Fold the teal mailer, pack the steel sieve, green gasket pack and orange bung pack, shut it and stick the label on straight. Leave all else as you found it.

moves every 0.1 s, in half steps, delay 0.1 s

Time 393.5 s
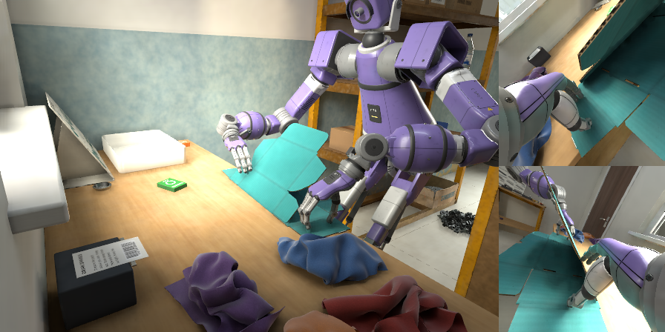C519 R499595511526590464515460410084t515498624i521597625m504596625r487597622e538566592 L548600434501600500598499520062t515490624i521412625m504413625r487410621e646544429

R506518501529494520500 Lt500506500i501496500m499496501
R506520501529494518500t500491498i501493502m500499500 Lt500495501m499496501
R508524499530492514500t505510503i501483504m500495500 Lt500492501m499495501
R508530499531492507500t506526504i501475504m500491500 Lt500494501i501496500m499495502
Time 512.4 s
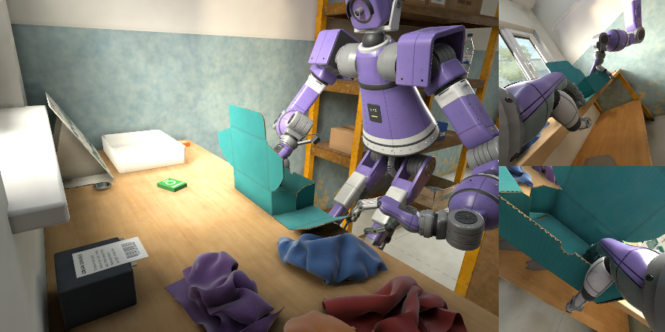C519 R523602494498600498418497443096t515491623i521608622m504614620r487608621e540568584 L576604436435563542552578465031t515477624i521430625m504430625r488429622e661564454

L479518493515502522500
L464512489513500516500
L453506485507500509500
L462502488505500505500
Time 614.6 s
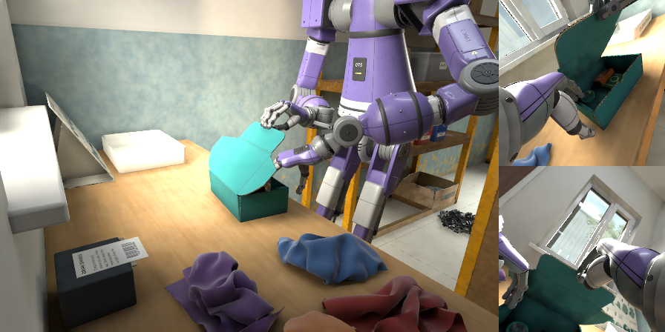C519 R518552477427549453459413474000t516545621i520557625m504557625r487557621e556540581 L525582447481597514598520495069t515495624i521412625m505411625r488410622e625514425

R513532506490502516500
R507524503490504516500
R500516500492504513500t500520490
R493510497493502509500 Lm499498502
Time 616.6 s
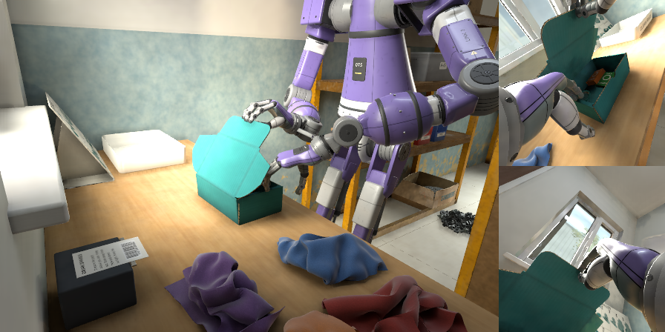C519 R501545469417530453474405485000t513548620i520557625m503560626r486563624e547539568 L524583447481597514598520495070t515495624i521412625m503409625r488410622e625514425

R469528481497502507500
R471532480497500507500t505514493m501486493r502486495
R471530482497500507500r501492497
R471528482497500507500 L502504500m500495500
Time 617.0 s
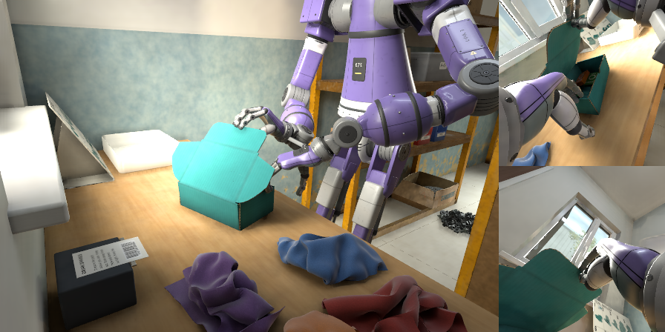C519 R495550466415524453479403488000t512547620i520556624m503560626r487560624e544538562 L525584447482597515598519495067t515495624i521408625m504419625r488410622e625514425

R469524482497502505500 Lm500492500
R469520484497502505500t507516493i500486494 Li500506501
R478514491
Rt506518491r500496499 Li500501500
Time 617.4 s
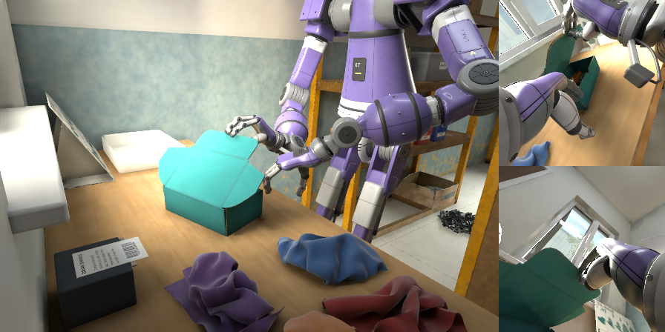C519 R489554463414519452483402491000t513545620i522555624m503559626r487558622e542536555 L525584447483597515598518495068t515495624i521412626m504412625r488410622e624514425

R500502500
Li500499500
Li500499500
Rt507518491i497487494
hold
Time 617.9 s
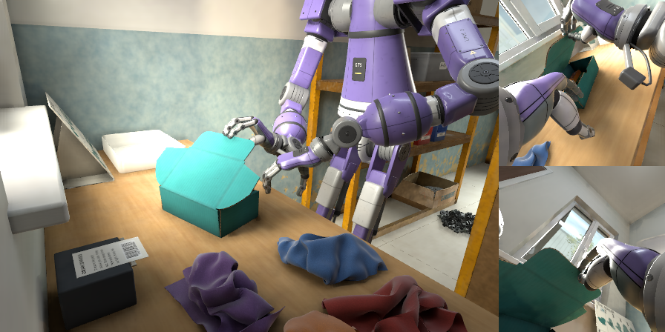C519 R488554463414519453483402491000t513545620i522555624m503559626r487558622e542536555 L525584447483598515598517495069t515495624i521411626m504412625r488410622e624514425

R500504500
hold
hold
hold
R504498501504500489500 L522488483495506493500t500495500i500504500m500505500r500505500
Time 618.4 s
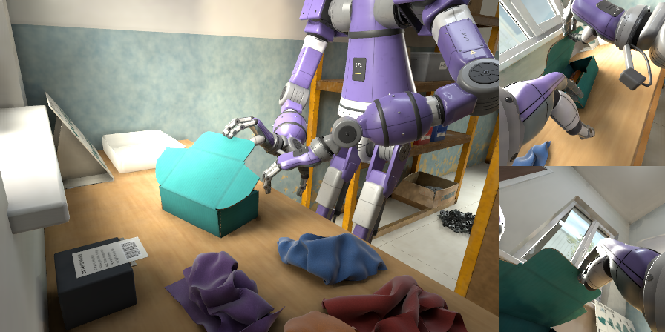C519 R489555463414519453483402491000t513545620i521555624m503559626r487558622e542536554 L525584447483598515598517495069t515495624i521411626m504412625r488410622e624514425

R510492502509500480500 L545474465487514484500t500492500i500507500m500508500r500508500
R523490507509502480500t508518491m501487493 L556466455485518480500t500488500i500511500m500512500r500512500
R536492509508506485500 L556466457487518480500t500489500i500511500m500512500r500512500
R554494510508510485500 L558466455487518480500t500490500i500512500m500512500r500512500
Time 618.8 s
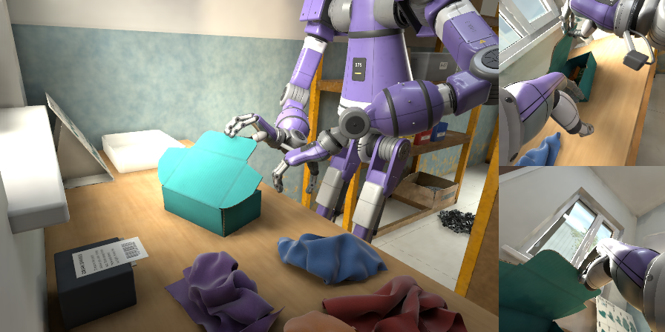C519 R492554464416532455472405485000t513545621i521555624m503559626r487558623e546538561 L534579440495600507599506484050t515486625i521420626m504422625r488420622e628503418

R568494510506514487500 L554468457487516480500t500490500i500513500m500512500r500512500
R573496515502512490500 L547474464489514483500t500490500i500513500m500512500r500512500
R572496519501510492500t509520491i500488495e544508511 L533480475492510489500t500490500i500506500m500505500r500505500
R570498524501508492500 L516490485495506493500t500497500i500503500m500502500r500505500
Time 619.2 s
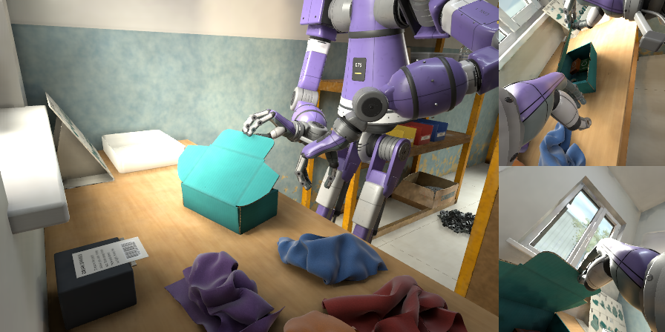C519 R506553467416541464463409484000t513544621i521554624m503559626r487558623e557541563 L546573431508600499596492474023t515474625i521436626m504437626r488435622e633494414

R569498528501508492500 Lt501493498i500506498m500503499
R559498525501506492500e529504516 L502502500t500499500i500503500m500503500
R541494518503504491500t509521489i498490495e506500513 Lt500497499i500502499m500501499
R509484505506498485500e492500513 Lt501490498i500505499m500502499
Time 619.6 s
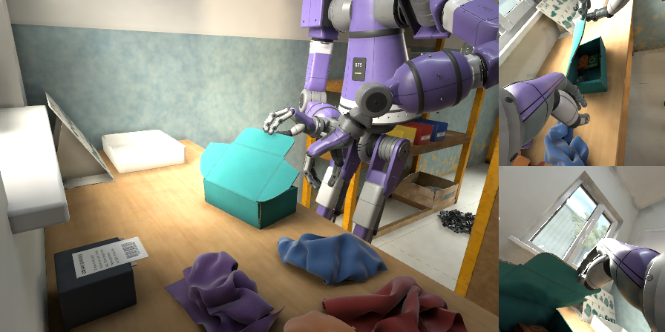C519 R520552473417546469457411484000t514543622i522554624m503558626r487558623e563542567 L547572430510599497595489472014t515469624i521440625m504439625r488439622e633494414

R482470491509490476500 Lt500500501i500499500m499500500
R467462481510486472500 Lt500496499i500502500m500502500
R458456476510486472500 Lt501492497i499505498m500503499
R453458473510488474500 L500500500t500502501i500498501m500499501
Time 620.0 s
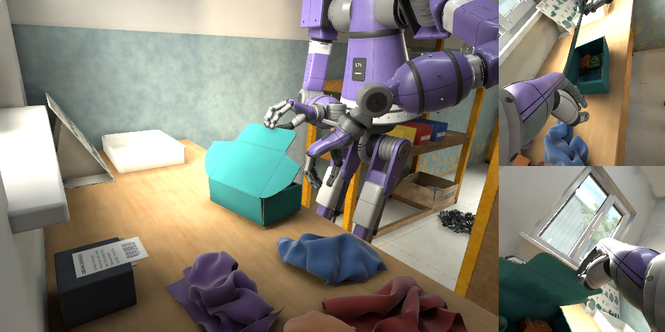C519 R516546470428561468445421474000t515543622i521554624m503557625r487557622e559542568 L547572430510599497596490472008t515464623i521442625m504441625r488439622e633494414

R453462473509488476500t508522489r500498500 Li500496501m500498501
R471476482504492485500
R489490494
Rt507524488i499486495m502488494r500501501 Lt500501500
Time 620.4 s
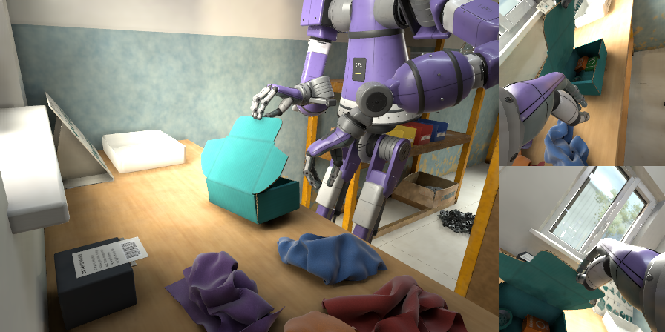C519 R509540466438572468437430466000t516543622i521555624m503556625r487555621e555541564 L547572430510599497596489472012t515466625i521440625m504439625r488439622e633494414

R500500500498500498500
hold
R500502500t505519492i499490496m500491496
R500506498500492498500t502507498i500497499m499497499r500500501e485496510
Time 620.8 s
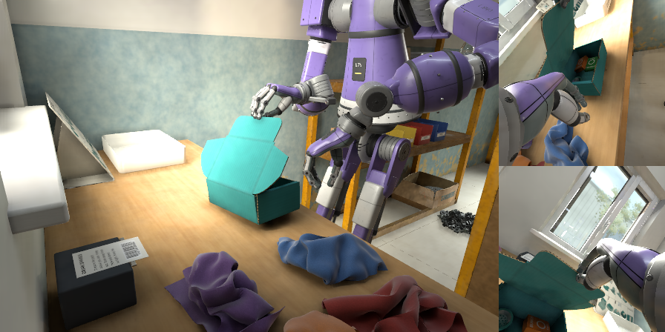C519 R509540466439572467437431466000t516543622i521555625m506556625r487555621e555541564 L547572430510599497596489472013t515467625i521439625m504439625r488439622e633494414

R499508496500486498500t500500499i500501500m499500500r500501500e477494520
R497508496500486500500t500499499m500501499
R498508498498488500500t500502499i500499500m500499499r500499500
R498506498498490498500t501502499i500500499m500500499r500499500
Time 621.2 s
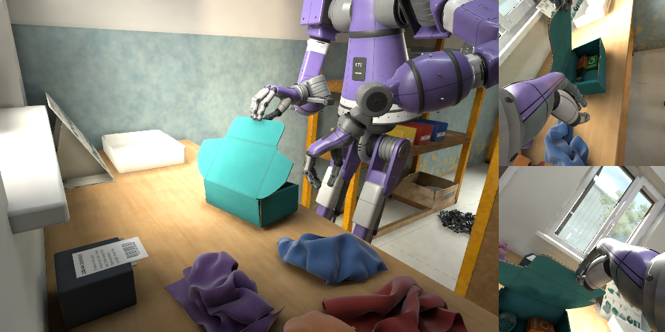C519 R509541465442572463440431460003t515539623i521555625m505558625r487557622e551540568 L547572430510599497596489472013t515467625i521439625m504439625r488439622e633494414

R500504498500494498500t501500499i500504500m500503500r500503500
Rt500492500i500510500m500510500r500508499
Rt500488501i500509501m500508500r500509500
Rt499490502r501509500
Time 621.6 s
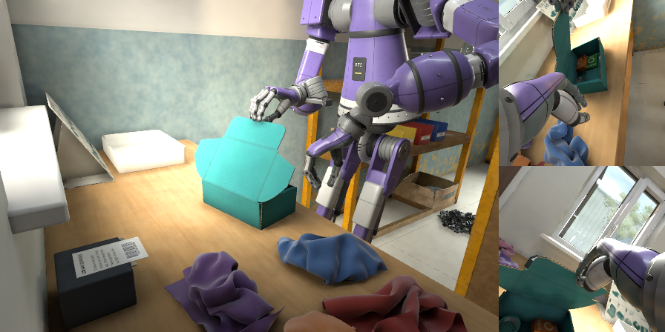C519 R509542465444572460441431458012t516536622i521561625m505563625r487561621e550540569 L547572430510599497596489472013t515467625i521439625m504439625r488439622e633494414

Ri500502500m499501500
Ri500501500r500501500
hold
hold
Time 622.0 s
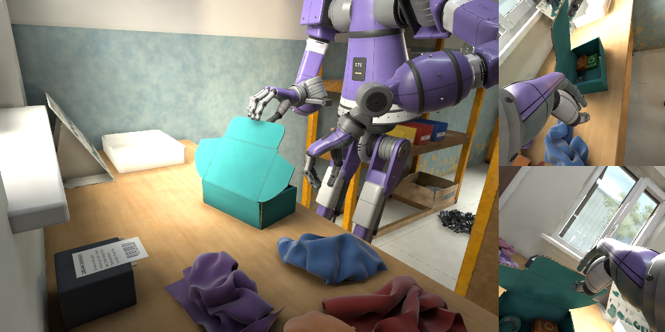C519 R509542465444572460441431459023t515528624i521565625m504566625r487566621e550540569 L547572430510599497596489472013t515467625i521439625m504439625r488439622e633494414

hold
R500498500
hold
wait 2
L483502521503512506500t500501500i500499500m500498500r500499500
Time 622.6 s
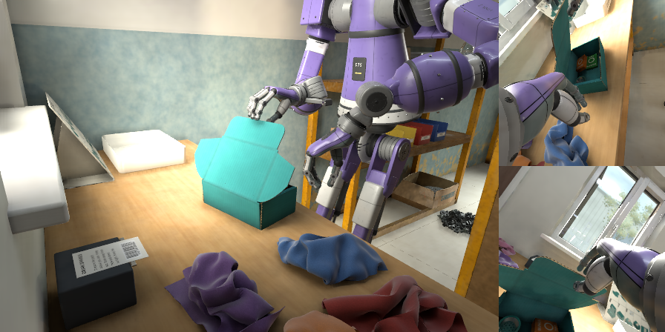C519 R509541465444572460441431459023t515528624i521565625m504566625r487566621e550540569 L547572430510599497596489472013t515467625i521439625m504439625r488439622e633494414

L468504543506526511500t500503500i500497500m500497500r500498500
L461506548506530513500r500497500
L462508544506528515500
L465510538506526515500t500502500i500498500m500498500r500498500
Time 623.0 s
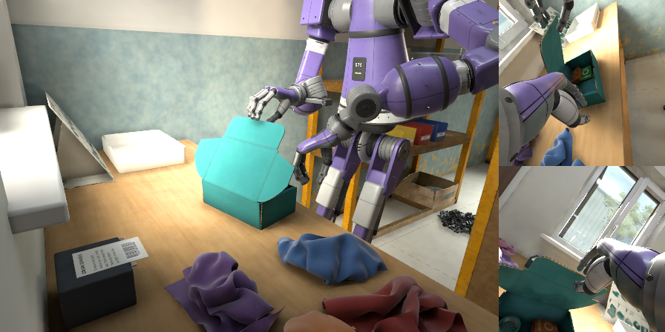C519 R509541465444572460441431459023t515528624i521565625m504566625r487566621e550540569 L539573439500600500589500454018t515470625i521437625m504437625r488436622e627498415

L471514533508524515500
L472518529510524515500
L472522527513524516500
L472528518512520514500
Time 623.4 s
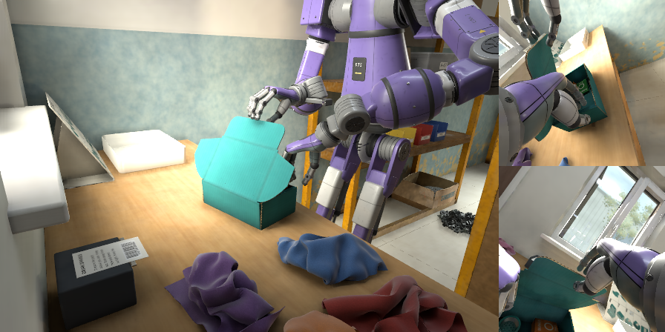C519 R509541465444572460441431459023t515528624i521565625m504566625r487566621e550540569 L532577446490599508578513439021t515471625i521435625m504435625r488435622e622504418

L477534512510516513500t500499500i500501500m500501500
L489536506505510509500
L496536503r500501500e488518514
L500534502m500501500
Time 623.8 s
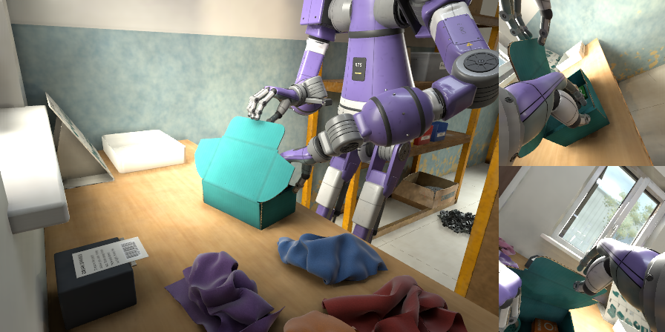C519 R509541465444572460441431459023t515528624i521565625m504566625r487566621e550540569 L529584448484598514572521434019t515470625i521436625m504436625r488435622e618510422

L500530500
L500520500
hold
hold
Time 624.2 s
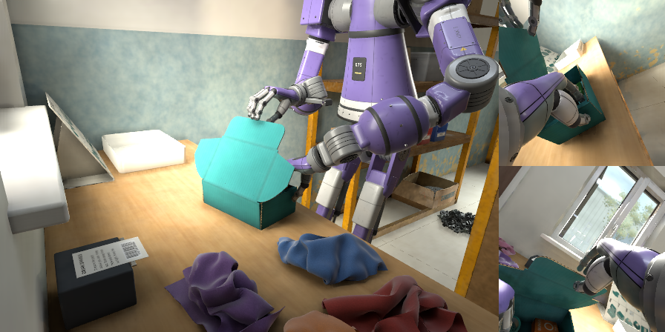C519 R509541465444572460441431459023t515528624i521565625m504566625r487566621e550540569 L529588448484598514572521434019t515470625i521436625m504437625r488436622e617512424

Lt500497500i500502500m500503500r500503500
Lt500494500i500504500m500505500r500505500
Li500504500m500505500r500505500
Lt500495500i500505500m500505500r500505500
Lt500501500i500505500m500505500r500505500
